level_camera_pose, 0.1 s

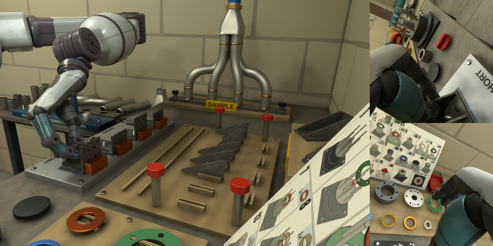R -342 -27 209, 0 100 0, 70 0 -71, 119, tips 21 -14 152, 30 130 154, 6 130 155. L -230 245 506, 41 88 -26, 42 7 90, 0, tips 22 -48 153, 30 -67 154, 5 -66 154. Base. Camera 295, 1 33 94, 100 -2 0
R415493302500600500570500429119t500500500i500500500m500500500 L443561376541588474542507590000t500500500i500500500m500500500 B500500500

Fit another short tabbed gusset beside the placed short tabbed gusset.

R414493302 L443562376t503478492i499514494m501509496
